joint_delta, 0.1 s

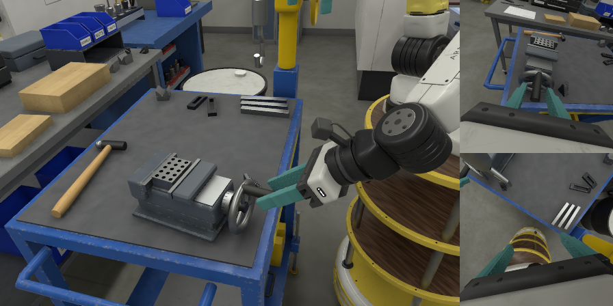R joints 0 -1 0 87 -9 94 -1, 459 -229 1284, 0 0 -100, 0 -100 0, 110. L joints -6 36 -15 91 -113 -46 73, 757 50 1042, 44 -63 -64, -82 -58 0, 46. Camera 1033 440 1475, -37 -73 -58, -87 49 -6

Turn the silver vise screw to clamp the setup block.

L497512504495508509495500
